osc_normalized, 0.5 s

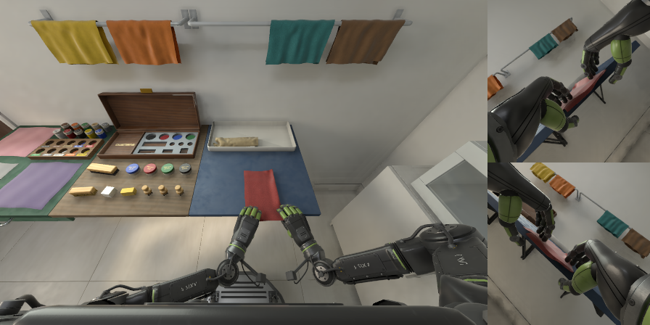R 371 -155 794, 73 25 -64, 56 33 76, 37, tips 15 20 124, 21 73 125, 4 73 125, -12 72 122, -28 74 109. L 364 -45 794, 72 -24 -66, -57 34 -75, 37, tips 15 -21 124, 21 -73 125, 4 -73 125, -13 -71 122, -27 -74 109. Base. Head 0 49. Camera 99 -1 1434, 66 0 -75, 0 -100 0

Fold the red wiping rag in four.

[0.016, 0.011, 0.027, 0.000, 0.000, 0.000, 0.54, 0.001, 0.034, 0.001, 0.000, -0.047, 0.001, 0.000, -0.051, 0.000, 0.000, -0.042, 0.000, -0.001, -0.041, 0.000, 0.017, -0.012, 0.028, 0.000, 0.000, 0.000, 0.55, 0.001, -0.036, 0.000, 0.000, 0.042, 0.001, 0.000, 0.050, 0.000, 0.000, 0.041, 0.000, 0.000, 0.046, 0.000, 0.000, 0.000, 0.000, 0.000, 0.000]
